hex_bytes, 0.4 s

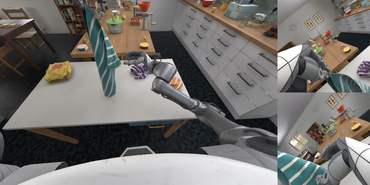R -64 300 461, -98 14 11, 11 0 99, 50, tips 13 17 135, 25 84 135, 7 84 136, -11 84 131. L -206 72 460, 3 97 26, -10 26 -96, 0, tips 17 -44 136, 26 -56 136, 6 -53 136, -12 -51 131. Base. Camera 1412, 0 80 60, 100 0 0

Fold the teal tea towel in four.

800800800800800800846800800800800800800800800800800800800800800800800800800FFF800800800800800800800800800800800800800800800
